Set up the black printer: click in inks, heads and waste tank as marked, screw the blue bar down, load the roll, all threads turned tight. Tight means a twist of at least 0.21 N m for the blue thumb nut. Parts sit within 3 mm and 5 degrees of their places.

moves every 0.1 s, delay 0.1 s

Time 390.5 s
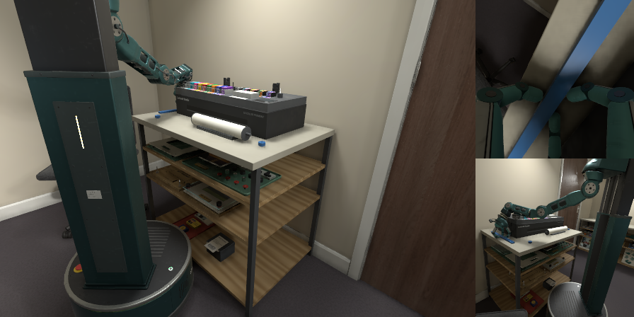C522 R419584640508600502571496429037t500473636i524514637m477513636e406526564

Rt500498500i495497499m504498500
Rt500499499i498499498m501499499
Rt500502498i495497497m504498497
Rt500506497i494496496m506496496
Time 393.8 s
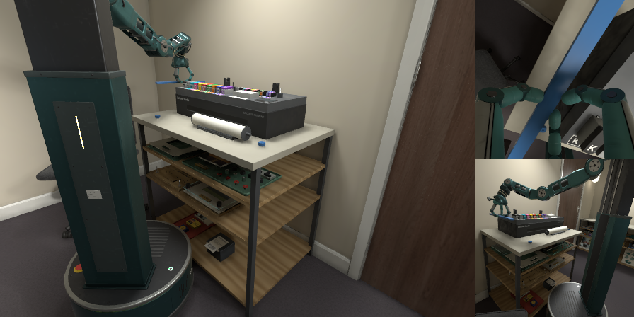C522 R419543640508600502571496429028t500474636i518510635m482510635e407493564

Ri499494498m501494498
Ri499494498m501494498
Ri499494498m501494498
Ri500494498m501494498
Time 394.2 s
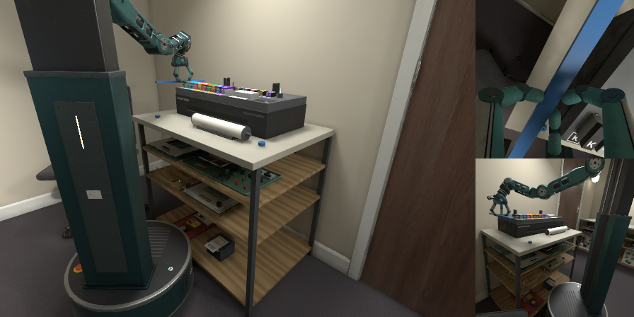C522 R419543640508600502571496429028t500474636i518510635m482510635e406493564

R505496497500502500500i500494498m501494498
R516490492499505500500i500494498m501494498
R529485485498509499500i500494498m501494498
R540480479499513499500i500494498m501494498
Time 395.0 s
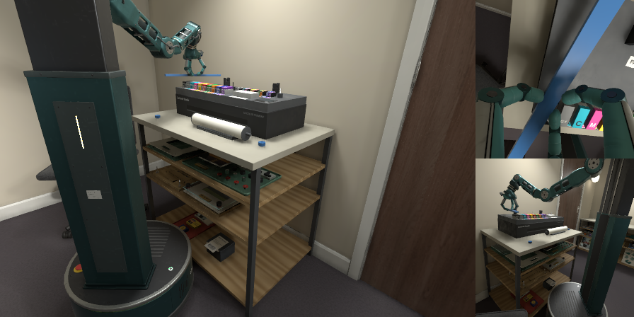C522 R445531624511599497544492411028t500474636i518510635m482510635e417498556

R553488465500521499500i500494498m501494498
R554491463499522500500t500508495i500494498m501494498
R553494462499524501500i500494498m501494498
R552496460499525502500i500494498m501494498
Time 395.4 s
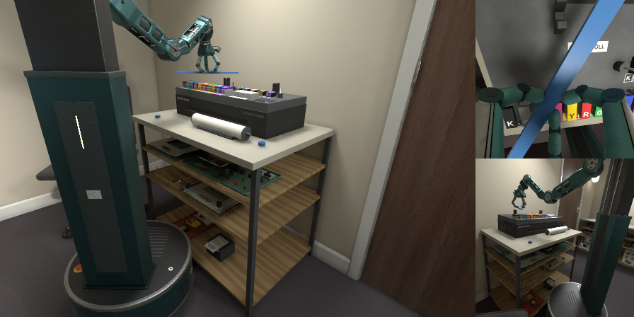C522 R466527608509599493514492401028t500474636i518510635m482510635e427499549

R552497460499524501500i500494499m501494498
R551498460499524501500i500494499m501494498
R551499459499524501500i500494499m501494498
R550499458499524500500i500494498m501494498
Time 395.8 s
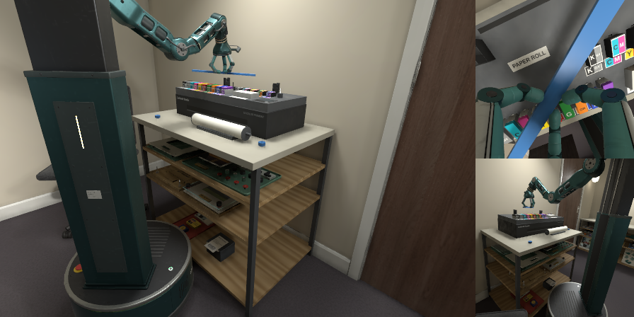C522 R487526590504599490479491403028t500474636i518510636m482510635e437498540

R550499458499524499500i500494498m501494498
R548499458500524498500i499494498m501494498
R546498459500523498500i500494498m501494498
R542499462500521498500i500494498m501494498
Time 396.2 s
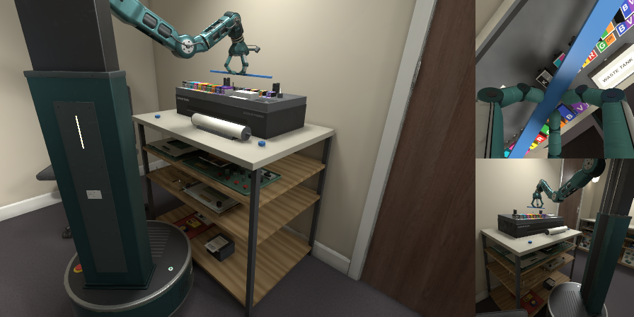C522 R507526572501599489447491416028t500474636i518510635m482510635e446495532

R536501467500518497500i500494498m501494498
R528506474500514497500i500494498m501494498
R519512482500509498500i500494498m501494498
R510517490500505499500i500494498m501494498
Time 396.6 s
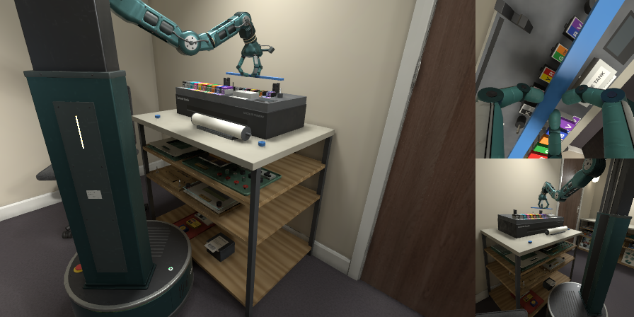C522 R519530560501599489429493430028t500474636i518510635m482510635e450493527

R503517497i500494498m501494498
R500510500500500499500i500494498m501494498
Ri500494498m501494498
Ri500494498m501494498
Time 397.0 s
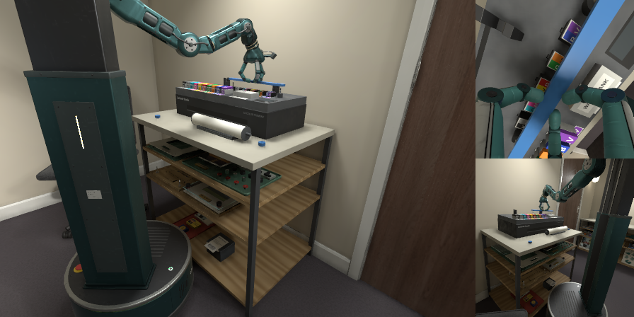C522 R520533559502599489429493430028t500474636i518510635m482510635e449495526

Ri500494498m501494498
R500501500i500494498m501494498
R500502501i500494498m501494498
R500503502i500494498m501494498
R499503502i500494498m501494498
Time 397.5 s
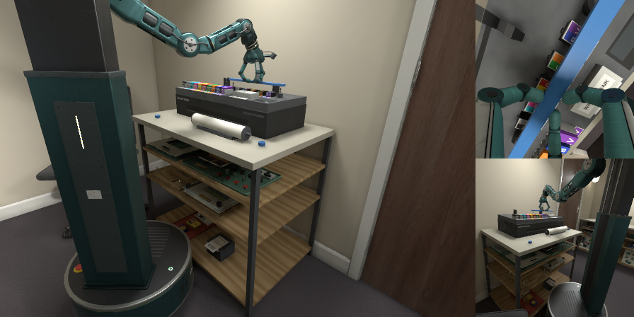C522 R520534560502599489429493430028t500474636i518510635m482510635e449495526

R499503501499499499500i500494498m501494498
R500503501i500494499m501494498
R500503501i500494499m501494498
R500502501i500494499m501494498
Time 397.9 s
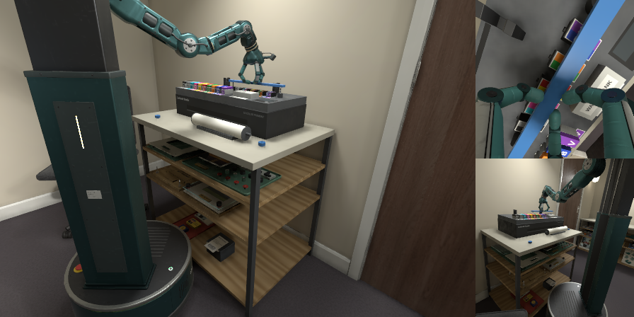C522 R520536560503599488430493429028t500474636i518510635m482510635e449495526

R501502501i500494498m501494498
R501502501i500494498m501494498
R501501501i500494498m501494498
R501501501i500494498m501494498
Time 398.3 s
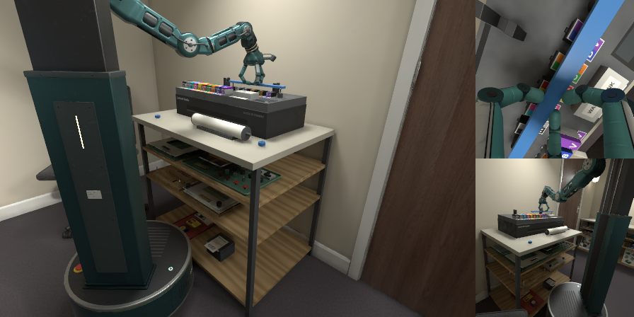C522 R520537560503599488430493429028t500474636i518510635m482510635e449495526

Ri500494498m501494498
R500501500i500494498m501494498
R499501499i500494498m501494498
R498502499i500494499m501494498
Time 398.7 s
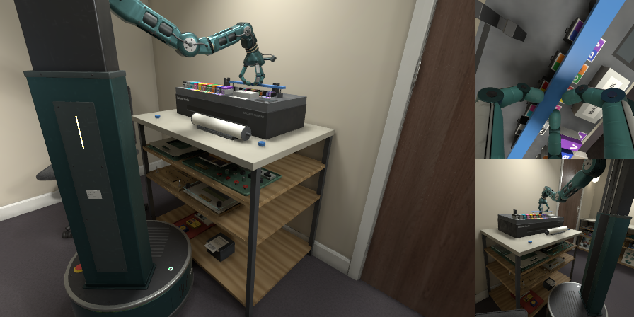C522 R520537561503599488429493430028t500474636i518510635m482510635e449495526

Ri500494499m501494498
R499501499i500494499m501494498
R499501499i500494498m501494498
R500502500i500494498m501494498
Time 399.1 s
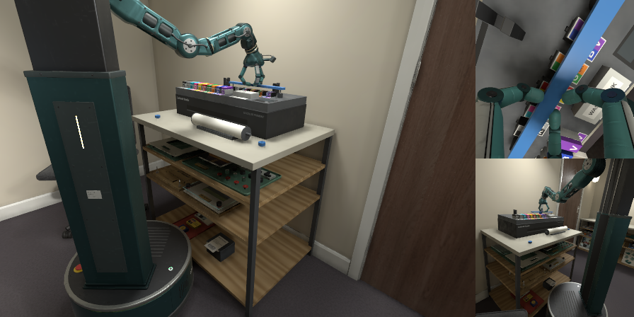C522 R520538560503599488429493429028t500474636i518510636m482510635e448496526

R500503501i500494498m501494498
R500503501i500494498m501494498
R500503500i500494498m501494498
R500504500i500494498m501494498
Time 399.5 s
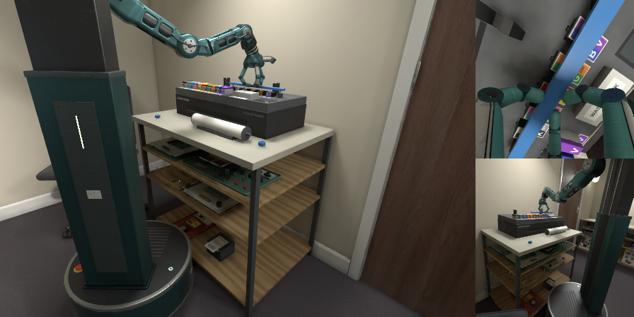C522 R520539560503599488429493429028t500474636i518510635m482510635e448496526

R500505500i500494498m501494498
R500504500i500494498m501494498
R500503500i500494498m501494498
R499502500i500494498m501494498
